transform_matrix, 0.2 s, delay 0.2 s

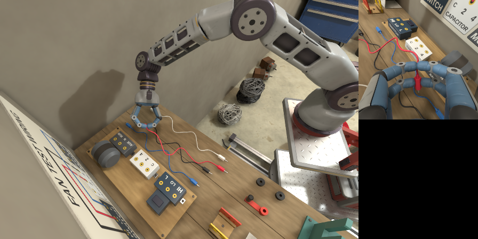R 954 229 99, -11 78 -62, 88 37 31, 0, tips 18 -8 130, 18 5 131, -18 12 129, -18 -14 129. Base. Camera 711 554 655, 18 -57 -80, -97 -24 -5
matrix: -0.467 0.878 -0.110 0.954 0.507 0.368 0.780 0.229 0.725 0.308 -0.616 0.099; gripper: 0.000; thumb: 0.018 -0.008 0.130; index: 0.018 0.005 0.131; middle: -0.018 0.012 0.129; ring: -0.018 -0.014 0.129
base: 0.000 0.000 0.000

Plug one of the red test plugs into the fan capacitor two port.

matrix: -0.287 0.952 -0.111 0.948 0.337 0.209 0.918 0.268 0.897 0.225 -0.381 0.113; thumb: 0.018 -0.001 0.126; index: 0.018 -0.006 0.123; middle: -0.018 0.002 0.125; ring: -0.018 -0.003 0.124
